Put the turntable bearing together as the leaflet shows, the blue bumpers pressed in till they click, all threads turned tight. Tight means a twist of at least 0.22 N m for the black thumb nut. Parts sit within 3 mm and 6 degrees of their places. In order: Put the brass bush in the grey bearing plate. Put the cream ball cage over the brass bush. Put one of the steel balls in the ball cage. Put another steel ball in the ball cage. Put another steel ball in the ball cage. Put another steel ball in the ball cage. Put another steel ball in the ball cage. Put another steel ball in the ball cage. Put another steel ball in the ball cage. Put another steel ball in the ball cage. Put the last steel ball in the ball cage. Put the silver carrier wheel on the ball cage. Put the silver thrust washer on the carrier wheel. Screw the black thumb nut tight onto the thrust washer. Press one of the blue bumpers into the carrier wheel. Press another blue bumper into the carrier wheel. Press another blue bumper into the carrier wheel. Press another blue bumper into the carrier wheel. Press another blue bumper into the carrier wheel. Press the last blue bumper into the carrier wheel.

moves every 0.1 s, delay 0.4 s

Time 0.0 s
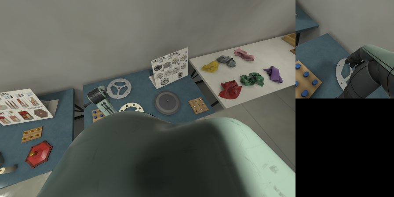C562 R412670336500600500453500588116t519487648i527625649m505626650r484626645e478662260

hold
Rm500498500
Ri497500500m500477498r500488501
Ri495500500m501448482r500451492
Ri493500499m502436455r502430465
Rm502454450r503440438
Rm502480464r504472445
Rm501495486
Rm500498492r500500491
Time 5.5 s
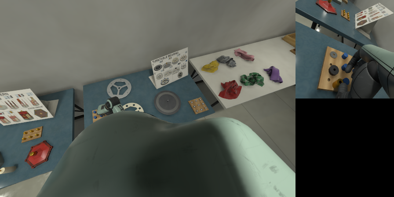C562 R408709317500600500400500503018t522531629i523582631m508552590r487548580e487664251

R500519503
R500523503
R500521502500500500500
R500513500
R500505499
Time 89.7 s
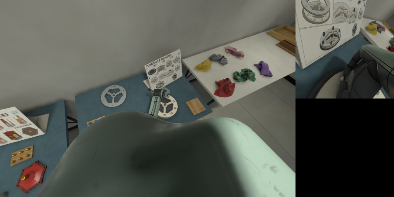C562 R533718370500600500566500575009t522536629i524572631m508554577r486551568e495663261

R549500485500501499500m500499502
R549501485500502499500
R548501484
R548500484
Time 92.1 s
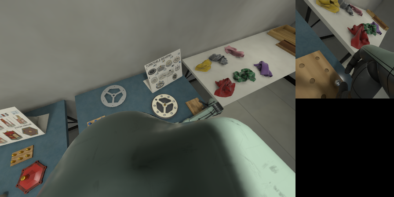C562 R631714339500600501572499569014t522533629i523579631m508552589r486548579e538648272

R500520501499500500500
R501516501
R500509500500500500500
hold
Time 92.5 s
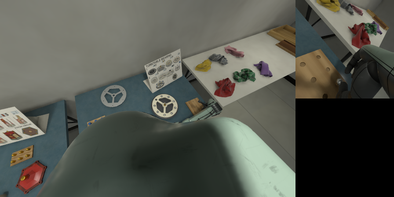C562 R631718339500600501572500569014t522533629i523579631m508552589r486548579e538648272

hold
Rt500502500i500498500
Rt500505500i500495500
hold
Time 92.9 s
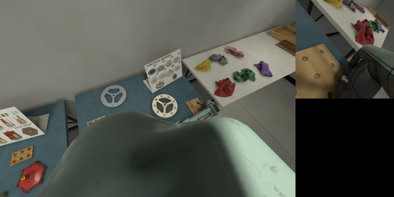C562 R631723340500600500572500569014t522533629i523579631m508552589r486548579e540647273

Rt501500500i501495500
Rt501497500i501495500
Rt500498499i500499499
Rt500502499i500498499r500500499
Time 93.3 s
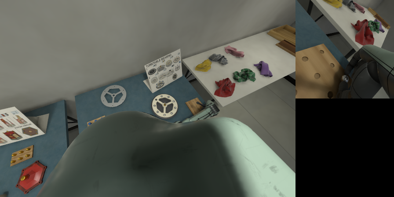C562 R631723340500600500572500569009t522536629i523576631m508552589r486548579e540647273

Rt500505498i500497498m500500497r500500497
R500499500t500507498i501495498m500500496r500500496
R500493500
R497486500i501495498m500500496r500500497
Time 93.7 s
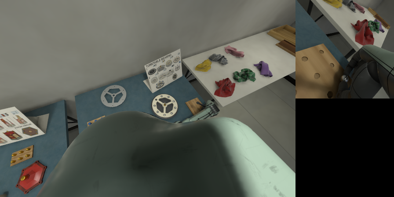C562 R631723340500600500572500569009t522535629i524572630m508552589r486548579e540647273

R484485503t501505498m500500496r500500497
R469487506500499500500i501494498m500500496r500500497
R458491508500498500500t501505498m500500496r500501497
R451494510500497500500m500500496r500501497
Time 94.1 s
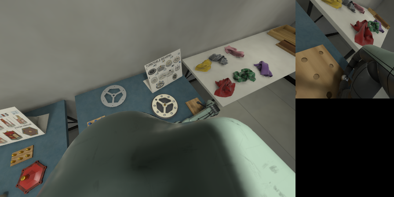C562 R631721340500600500572500569005t522538628i524571630m508552585r486548575e539647273

R448496510500497501500
R449496510500498501500m500501497r500501497
R449497509499498501500
R448497510500497501500
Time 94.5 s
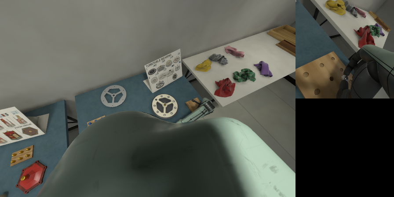C562 R616716342501600500571499571005t522538628i524571630m508553580r486549572e529654270

R448496510500497501500t501506498m500501499r500502499
R449496510500497501500
R449497510500497501500
R449497510
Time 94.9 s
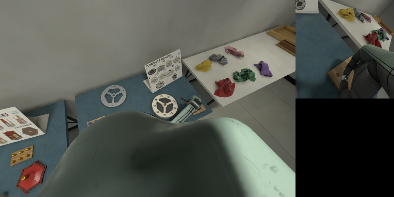C562 R593714347501600500568500573006t522538628i524570630m508553576r486550568e514660264

R449496510500498501500
R449496510500497501500
R449496509500497501500
R449496510500497501500
